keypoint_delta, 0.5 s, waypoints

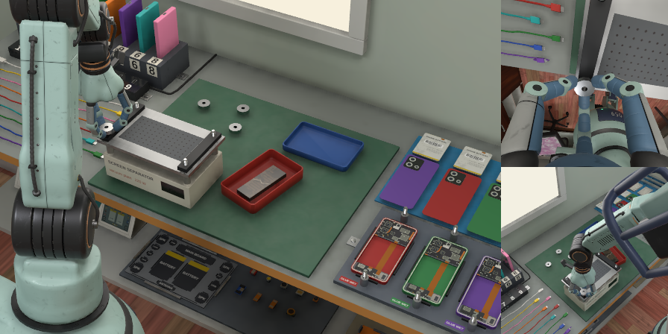R -319 1079 1352, 0 100 1, 63 1 -77, 23, tips 0 -20 146, 17 10 146, -17 9 147. Base. Camera 1222, -1 66 75, 100 2 0

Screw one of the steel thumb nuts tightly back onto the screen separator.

R500500500520500494480500506t500512494i483494492m516489491 B500500500
